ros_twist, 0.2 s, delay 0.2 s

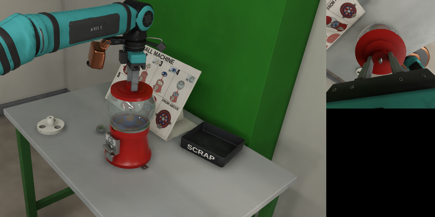R 579 226 283, 0 0 -100, -20 -98 0, 40. Camera 101 -700 776, 48 73 -48, 86 -50 9

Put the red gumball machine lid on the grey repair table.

twist: {linear: {x: 0.003, y: 0.000, z: 0.116}, angular: {x: 0.00, y: 0.00, z: 0.00}}
gripper: {position: 0.000}
